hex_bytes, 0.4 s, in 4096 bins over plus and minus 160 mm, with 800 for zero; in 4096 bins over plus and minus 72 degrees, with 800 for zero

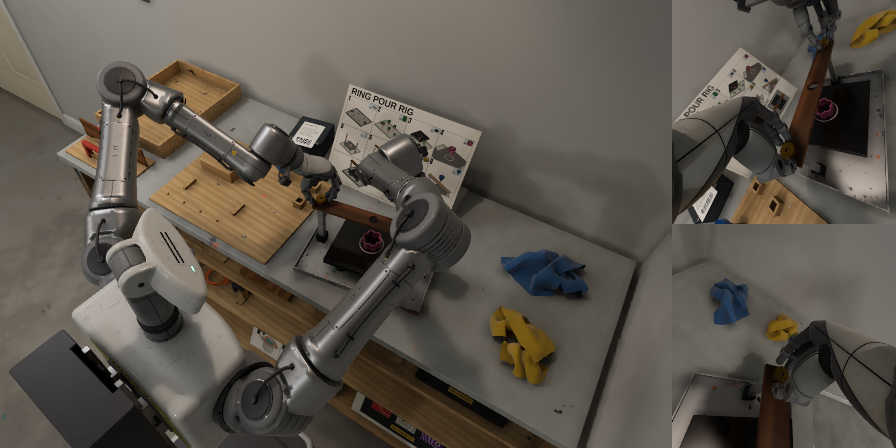R 231 961 770, 0 100 0, 73 0 -69, 29, tips 15 28 134, 26 74 136, 7 73 135, -11 44 70. L -45 960 890, 0 100 -1, -94 0 -33, 30, tips 15 -28 134, 26 -74 135, 7 -74 135, -10 -43 70. Base. Camera 2002, 0 77 64, 100 0 0

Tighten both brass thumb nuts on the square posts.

7FA80B7FD7FF8002D8B3580080080080080080080080080080080080080A81480D7F87FA2D6B60800800800800800800800800800800800800800800800
